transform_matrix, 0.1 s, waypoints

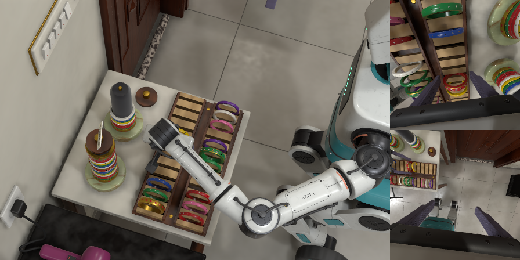R 408 -109 397, 0 0 -100, 0 -100 0, 128. L 549 266 49, 1 -34 -94, 100 3 0, 91. Base. Camera 337 941 1531, 10 -45 -89, -94 -33 6
right matrix: 1.000 0.000 0.001 0.408 0.000 -1.000 0.000 -0.109 0.001 0.000 -1.000 0.397; gripper: 0.128
left matrix: -0.033 0.999 0.010 0.549 0.939 0.035 -0.342 0.266 -0.342 -0.002 -0.940 0.049; gripper: 0.091
base: 0.000 0.000 0.000

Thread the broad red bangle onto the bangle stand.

right matrix: 1.000 0.000 0.001 0.408 0.000 -1.000 0.001 -0.109 0.001 -0.001 -1.000 0.397
left matrix: -0.034 0.999 0.011 0.549 0.939 0.035 -0.342 0.266 -0.342 -0.001 -0.940 0.050; gripper: 0.065
